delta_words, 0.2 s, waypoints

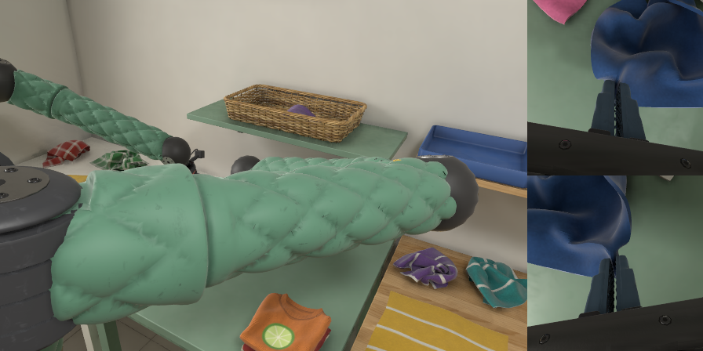R -29 647 954, -1 93 36, 99 6 -13, 5. L -174 647 1039, 29 93 22, 76 -8 -64, 4. Base. Camera 1558, 1 46 89, 100 -3 0

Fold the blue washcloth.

R up 23 near 6 cw 6 tipleft 1 open 2 L left 2 up 23 near 6 ccw 2 open 2
